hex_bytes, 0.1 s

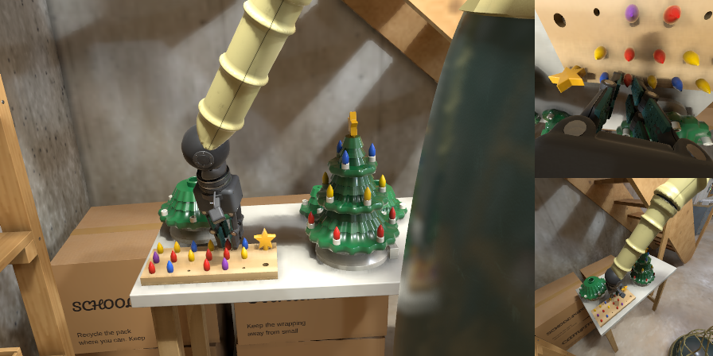R -106 458 860, 8 95 31, -97 0 25, 19. Base. Camera 504, -2 36 93, 100 6 0

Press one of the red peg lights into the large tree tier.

803801810807806803FF3800800800
